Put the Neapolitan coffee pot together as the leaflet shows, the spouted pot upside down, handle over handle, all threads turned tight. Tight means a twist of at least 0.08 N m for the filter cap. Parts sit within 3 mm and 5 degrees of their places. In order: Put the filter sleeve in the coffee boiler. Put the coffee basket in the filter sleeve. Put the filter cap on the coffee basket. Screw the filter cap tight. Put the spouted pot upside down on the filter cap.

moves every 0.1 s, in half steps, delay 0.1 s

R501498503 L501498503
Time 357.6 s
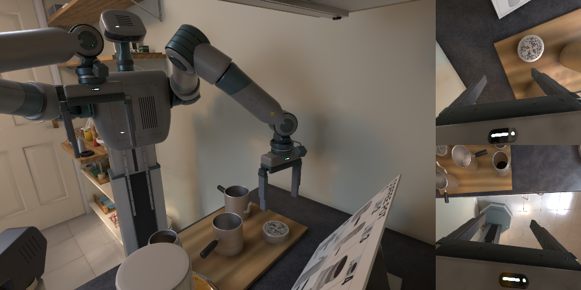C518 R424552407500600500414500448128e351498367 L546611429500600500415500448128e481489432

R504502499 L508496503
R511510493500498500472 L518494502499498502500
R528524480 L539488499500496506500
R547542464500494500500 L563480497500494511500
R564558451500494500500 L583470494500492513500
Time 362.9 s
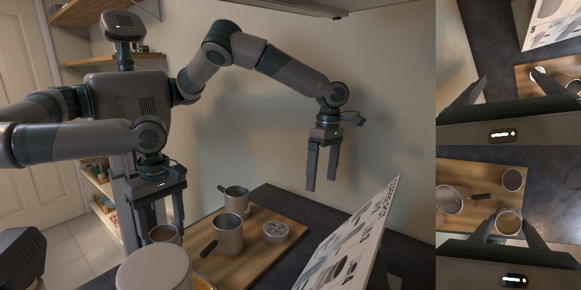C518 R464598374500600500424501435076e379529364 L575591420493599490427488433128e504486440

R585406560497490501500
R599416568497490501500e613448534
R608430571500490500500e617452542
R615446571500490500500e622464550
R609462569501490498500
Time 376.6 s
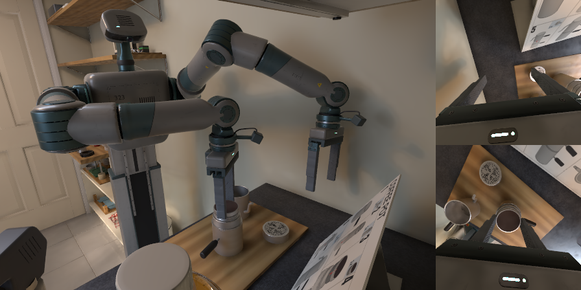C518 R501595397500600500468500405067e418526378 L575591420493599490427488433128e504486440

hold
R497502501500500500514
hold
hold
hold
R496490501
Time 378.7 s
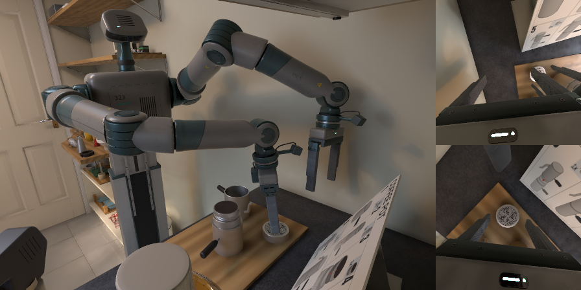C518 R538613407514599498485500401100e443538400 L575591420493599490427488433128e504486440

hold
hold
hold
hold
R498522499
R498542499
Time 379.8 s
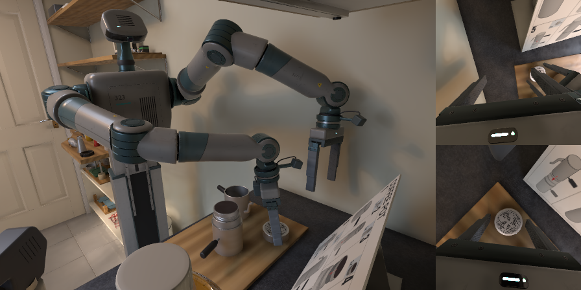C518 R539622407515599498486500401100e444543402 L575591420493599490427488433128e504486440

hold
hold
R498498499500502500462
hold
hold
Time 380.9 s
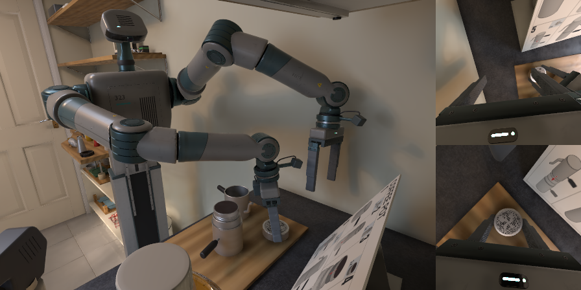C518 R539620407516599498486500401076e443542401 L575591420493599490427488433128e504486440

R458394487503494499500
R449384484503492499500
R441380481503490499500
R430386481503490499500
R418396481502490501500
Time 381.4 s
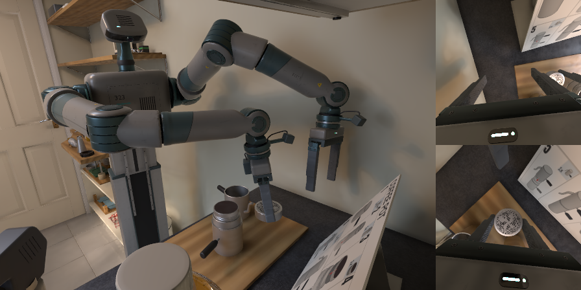C518 R530598403518598499491501400076e433528388 L575591420493599490427488433128e504486440

R402418482499490502500
R390440482499490504500
R390468482499490504500
R400486483499492504500
R424502487
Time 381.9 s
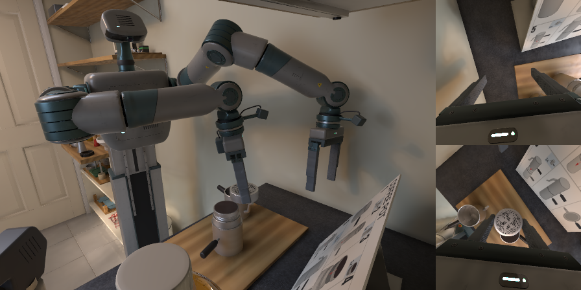C518 R513584400517598500497500400076e419521378 L575591420493599490427488433128e504486440

R449510494
R471512498501498503500
hold
R493502502
hold
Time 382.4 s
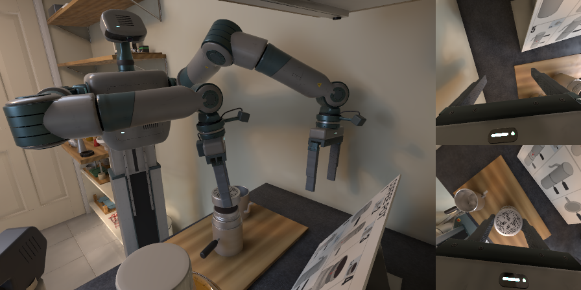C518 R502586398516599500499500400076e410522374 L575591420493599490427488433128e504486440

hold
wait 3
R496508499498500499500
R494520498
R494526498
R496526499
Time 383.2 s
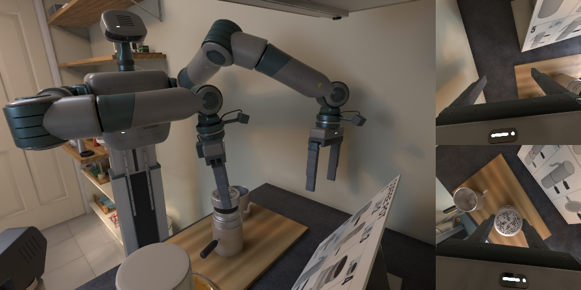C518 R502588397516599500500500400076e410524373 L575591420493599490427488433128e504486440

R498520499
R497516501
R497510501
hold
R497500501
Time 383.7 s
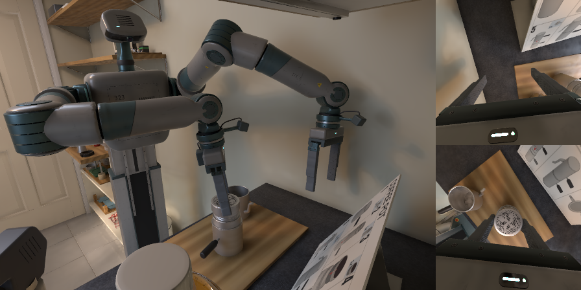C518 R502592397516599500500500400076e410525373 L575591420493599490427488433128e504486440

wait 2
R497504501
R497510501
R497514501
R497512501
hold
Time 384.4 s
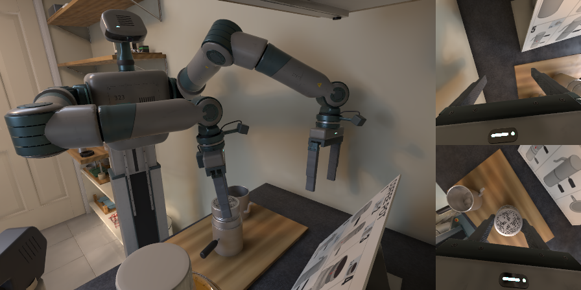C518 R502594397516599500500500400076e410527373 L575591420493599490427488433128e504486440

hold
hold
R497500501500500500514
hold
hold
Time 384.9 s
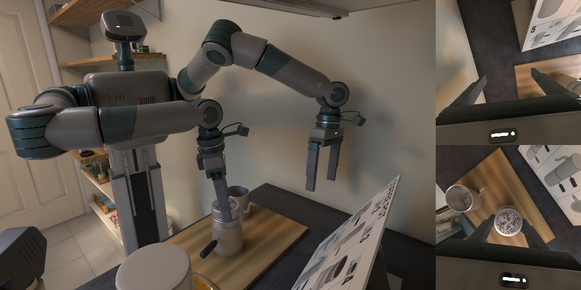C518 R502595397516599500500500400084e410527373 L575591420493599490427488433128e504486440

hold
hold
R497498501499500508500
R497498501500500517500
R497498503499500525500
R497498503499500525500
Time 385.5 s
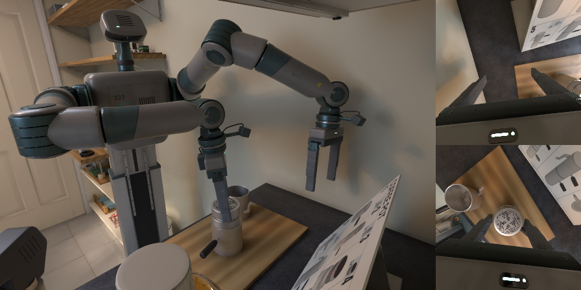C518 R502595397512599500500500400090e412527374 L575591420493599490427488433128e504486440

R497498503500500519500
hold
hold
hold
hold
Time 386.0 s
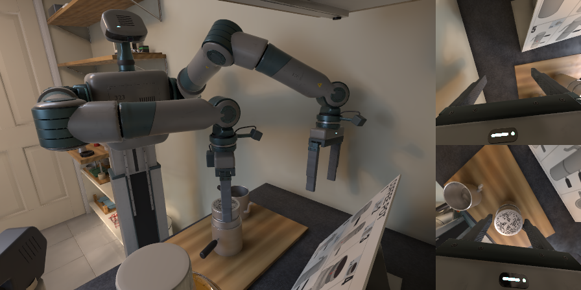C518 R502595397500600500500500400090e419525378 L575591420493599490427488433128e504486440

R497498501500500500472
hold
hold
hold
R497500501500506500500
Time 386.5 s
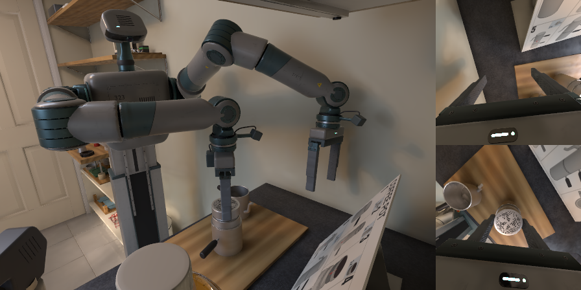C518 R502595397500600500500500400076e419525378 L575591420493599490427488433128e504486440

R497504501500516500500
R497506501500544500500
R497506501498580499500
R497506501500612500500
R497506501500628500500
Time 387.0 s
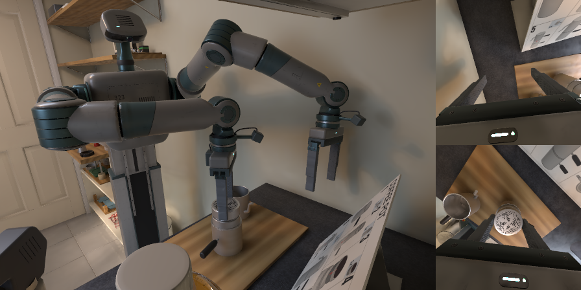C518 R502595397500600500463500407076e419525378 L575591420493599490427488433128e504486440

R497506501500636500500
R497506501498636499500
R497506501498638499500
R497506501498638499500
R497506501500638500500
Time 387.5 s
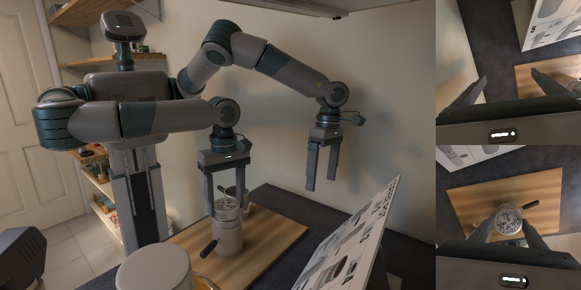C518 R501595397500600500406499467076e419525378 L575591420493599490427488433128e504486440

R499506502500638500500
R499506502500638500500
R499506502498638499500
R499508502499638497500
R499508502499638497500
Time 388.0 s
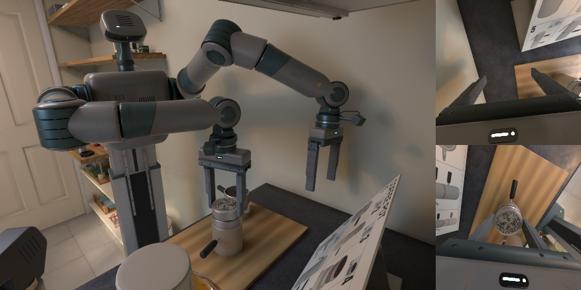C518 R501595397499600500420499560076e419525378 L575591420493599490427488433128e504486440

R499506502499638497500
R499506502499638497500
R499506502499638497500
R499506502498638499500
R498506499498638499500
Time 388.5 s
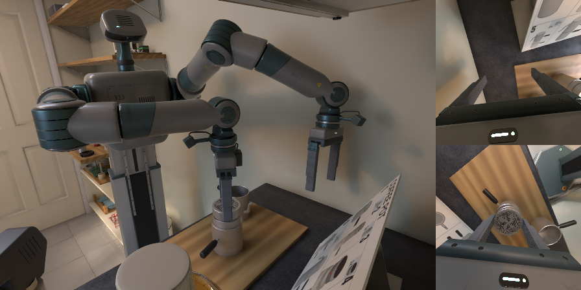C518 R501595397500600500514500599076e419526378 L575591420493599490427488433128e504486440

R498506499498638499500
R498506499498638499500
R498506499498638499500
R498506499498638499500
R498506499498638499500
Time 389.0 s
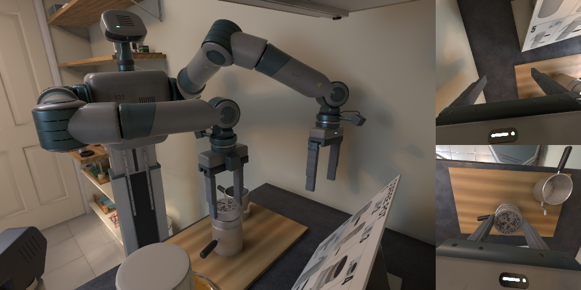C518 R502595397500600500585500553076e419526378 L575591420493599490427488433128e504486440

R496506499500638500500
R496506499500638500500
R496506499500638500500
R496506499500638500500
R496506499500616500500e504500501
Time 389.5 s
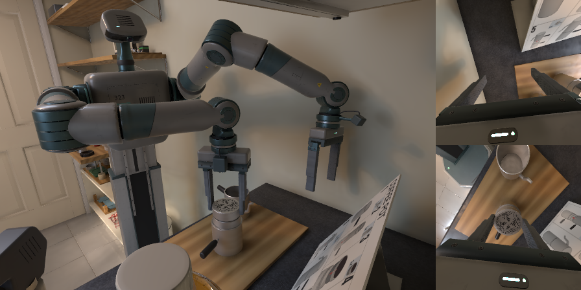C518 R502595397500600500591500460076e419526378 L575591420493599490427488433128e504486440

R496506499500574500500
hold
hold
hold
hold
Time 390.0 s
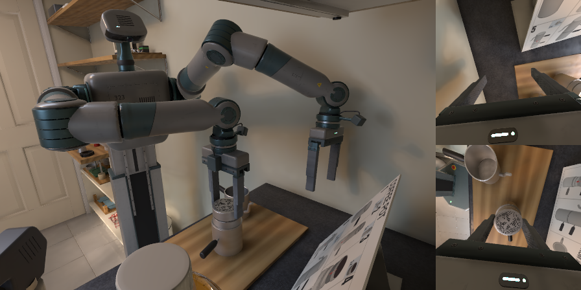C518 R502595397500600500567500426076e419525378 L575591420493599490427488433128e504486440

R494506500500500500514
hold
hold
R497498501
R497498501498494499500
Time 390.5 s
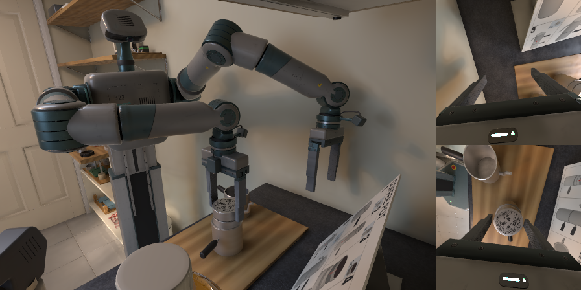C518 R501597397500600500567500426090e418526378 L575591420493599490427488433128e504486440

R497498501498456499500
R497498501500414500500
R497496501500380500500
R497496501500366500500
R497496501500362500500
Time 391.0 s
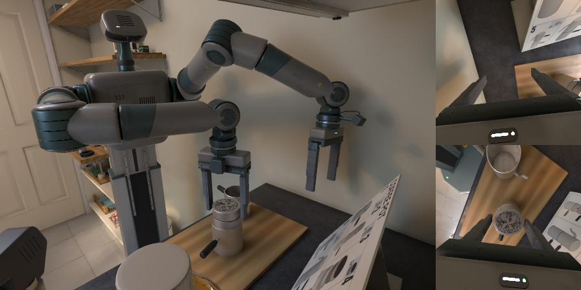C518 R502596397500600500593500464090e418526378 L575591420493599490427488433128e504486440

R497496501500362500500
R497496501500362500500
R497498501500360500500
R497498501500360500500
R497498501500360500500
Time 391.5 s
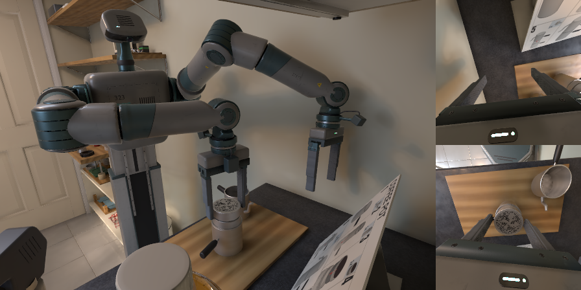C518 R502596397500600500581500558090e418526378 L575591420493599490427488433128e504486440

R497496501500360500500
R497496503500360500500
R497496503500362500500
R497496501500362500500
R497498501500362500500
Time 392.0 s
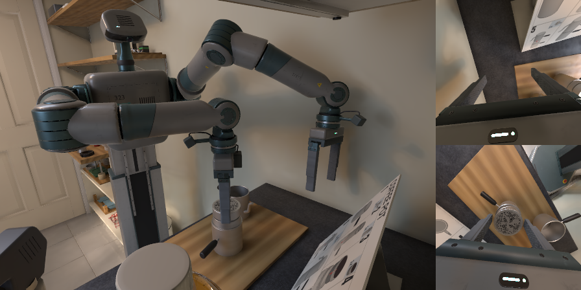C518 R501596397500600500486500599090e419526378 L575591420493599490427488433128e504486440

R497498501500360500500
R497498501500360500500
R497496501500360500500
R497496501500360500500
R497496501500360500500
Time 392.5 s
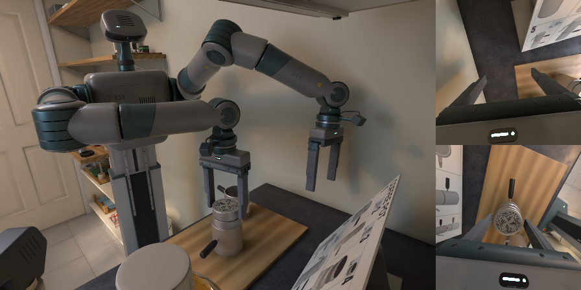C518 R502596397500600500414500551090e419526378 L575591420493599490427488433128e504486440

R497498501500360500500
R497498501499362502500
R497498501499362502500
R497498501499362502500
R497498501500360500500
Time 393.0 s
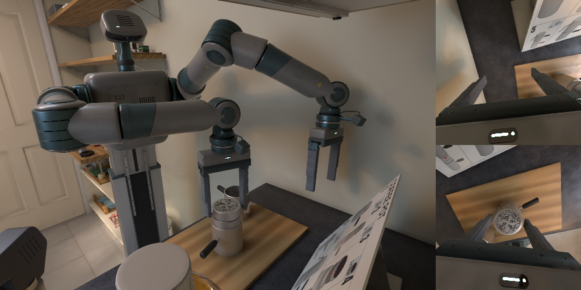C518 R502596397500600499410499456090e419526378 L575591420493599490427488433128e504486440

R497498501500360500500
R497498501500360500500
R497498501500368500500
R497498501500404500500
hold
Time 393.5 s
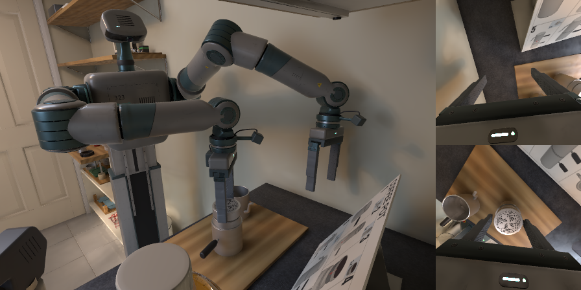C518 R502596397500600500491500400090e419526378 L575591420493599490427488433128e504486440

hold
hold
hold
R497498501500500500472
hold
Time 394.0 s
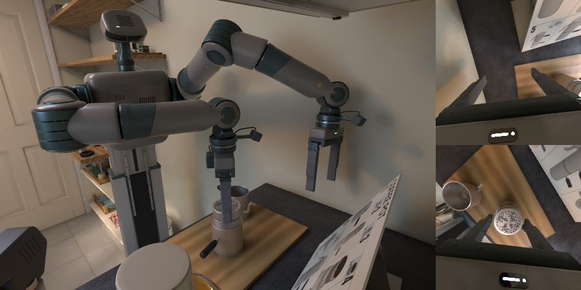C518 R502596397500600500500500400076e419526378 L575591420493599490427488433128e504486440

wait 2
R497500501500502500500
R497502501500512500500
R497506501500528500500
R497506501500562500500
R497506501500596500500
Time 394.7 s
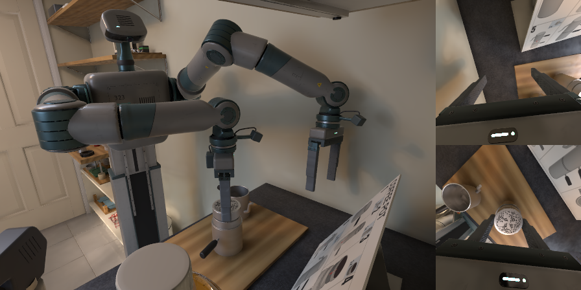C518 R502596397500600500494500400076e419526378 L575591420493599490427488433128e504486440

R497506501500622500500
R497506501500634500500
R497506501500636500500
R496506501500638500500
R496506501498638499500
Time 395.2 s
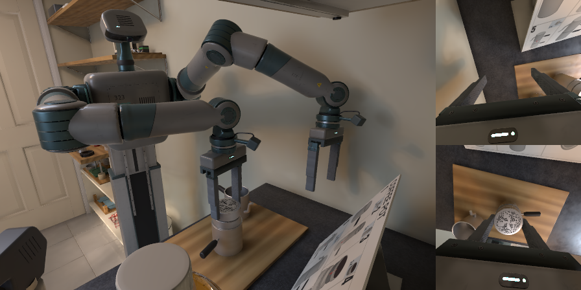C518 R502596397500600500425500434076e419526378 L575591420493599490427488433128e504486440

R496506501498638499500
R496506501500638500500
R496506501500638500500
R496506501500638500500
R496506501500638500500
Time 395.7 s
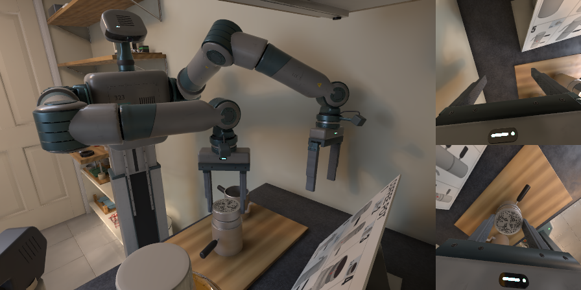C518 R502596397500600500406500534076e419526378 L575591420493599490427488433128e504486440

R496506501500638500500
R496506501498638499500
R496506501498638499500
R496506501498638499500
R496508501500638500500e504500501
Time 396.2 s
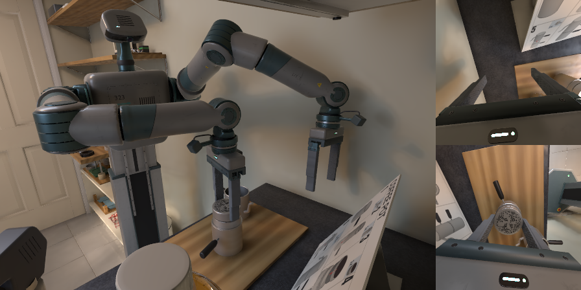C518 R502596397500600500466500594076e419527378 L575591420493599490427488433128e504486440

R496508501500638500500e504500501
R496508501498638499500e502500501
R495508502498638499500e502508501 Le503510497
R495508502498638499500
R495508502500638500500
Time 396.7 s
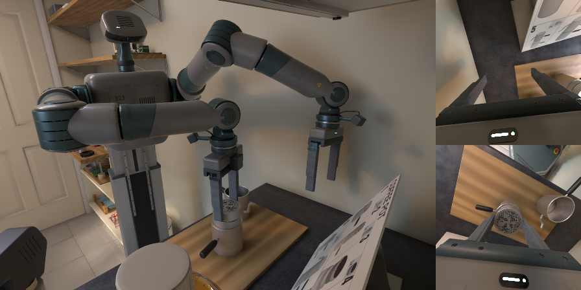C518 R502596397500600500566500575076e419526378 L575591420493599490427488433128e504486440

R495508502500638500500
R495508502500638500500
R495508502500638500500
R497508503500638500500
R497508503500638500500
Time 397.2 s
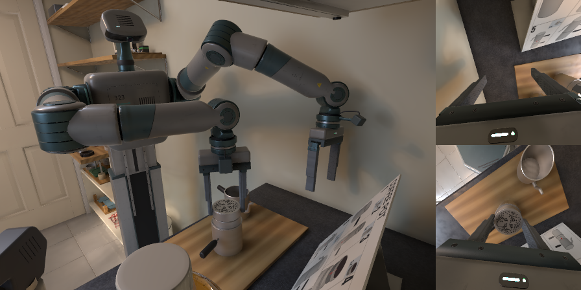C518 R502596397500600500600500497076e418526378 L575591420493599490427488433128e504486440

R497508503500632500500
R497506501500596500500
hold
R497506501
R497506501500506500500
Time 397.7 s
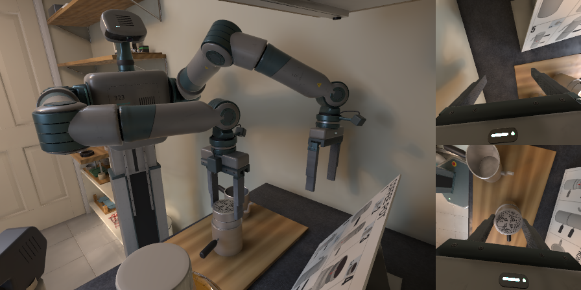C518 R502596397500600500568500427076e419527378 L575591420493599490427488433128e504486440

hold
hold
R497506501500500500514
hold
hold
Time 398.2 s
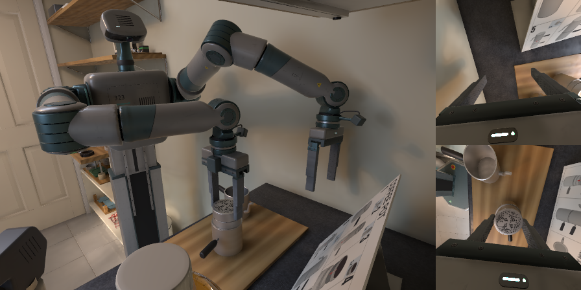C518 R502597397500600500567500426089e419527378 L575591420493599490427488433128e504486440

hold
R497496503500478500500
R497496503500436500500
R497496501500398500500
R497496501500376500500
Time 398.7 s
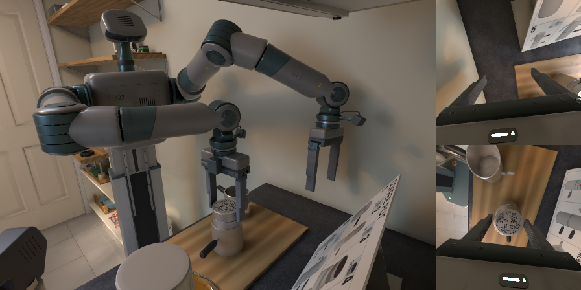C518 R502597397500600500575500434090e419527378 L575591420493599490427488433128e504486440

R497496501500368500500
R497496501500364500500
R497496501500364500500
R497496501500364500500
R497496501500364500500
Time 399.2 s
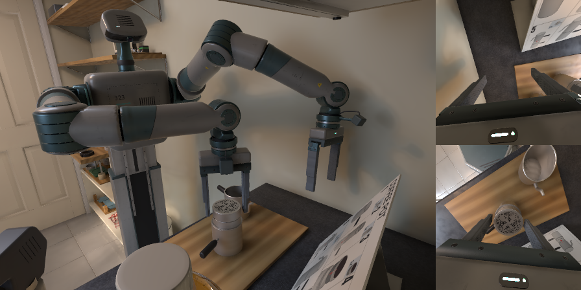C518 R502597397500600500596500529090e419527378 L575591420493599490427488433128e504486440

R497496501500364500500
R497496501500364500500
R497496501500366500500
R497498501500366500500
R497498501500364500500
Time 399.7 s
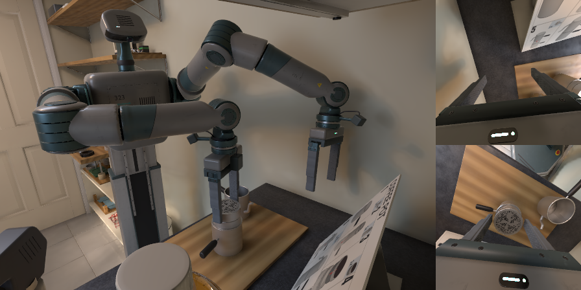C518 R502596397500600500540501592090e419527378 L575591420493599490427488433128e504486440

R496498501500386500500
R496498501500428500500
hold
hold
hold
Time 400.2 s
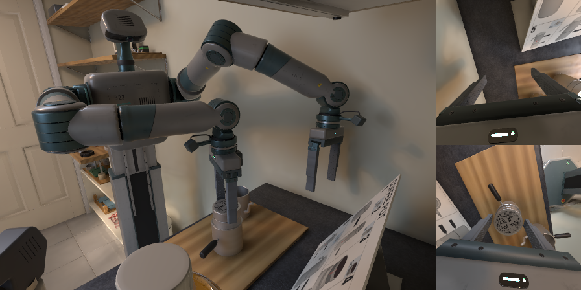C518 R501596397500600499472501596090e418526378 L575591420493599490427488433128e504486440

hold
R497498501500500500472
hold
hold
hold
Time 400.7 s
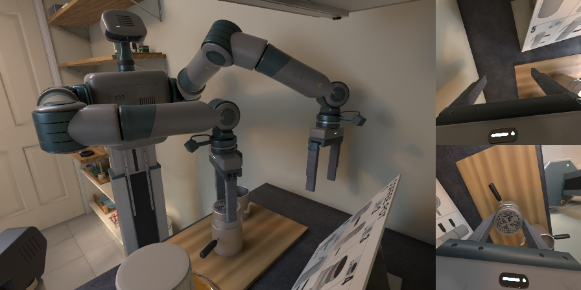C518 R501596397500600499471500596076e419526378 L575591420493599490427488433128e504486440

R497502501500506500500
R497506501500516500500
R497510501500544500500
R497510501500578500500
R497510501500608500500
R497510501500622500500
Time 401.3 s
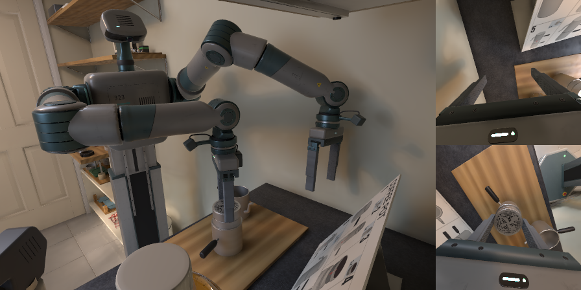C518 R501596397500600499491501600076e419527378 L575591420493599490427488433128e504486440

R497510501500628500500
R497510501501630498500
R497510501501632498500
R497510501500632500500
R498510499500632500500
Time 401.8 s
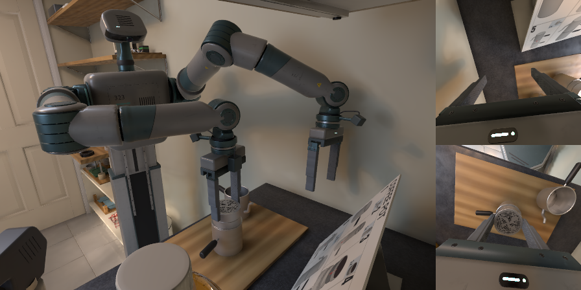C518 R501596397500600500572500570076e419527378 L575591420493599490427488433128e504486440

R498510499500632500500
R498510499498634499500
R496510501500634500500
R496508501500634500500
R496508501500632500500
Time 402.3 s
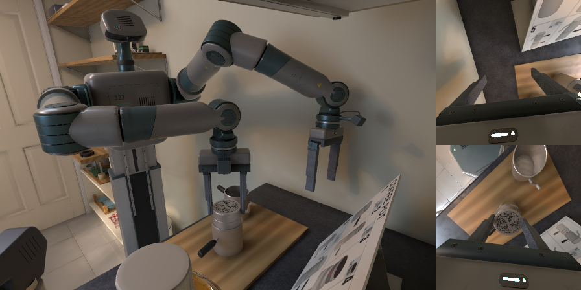C518 R502597397500600500597500475076e419528378 L575591420493599490427488433128e504486440

R497508501500610500500
R497508501500570500500
hold
hold
hold
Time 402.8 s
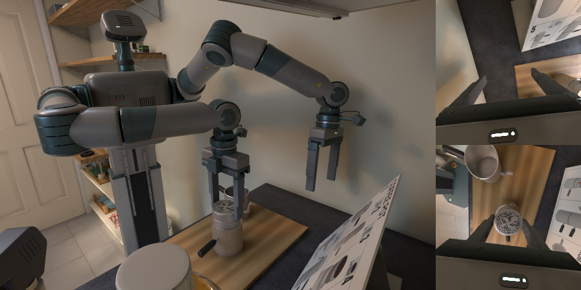C518 R502597397500600500568500427076e419528378 L575591420493599490427488433128e504486440

hold
R495508502500502500514
hold
hold
R497498501
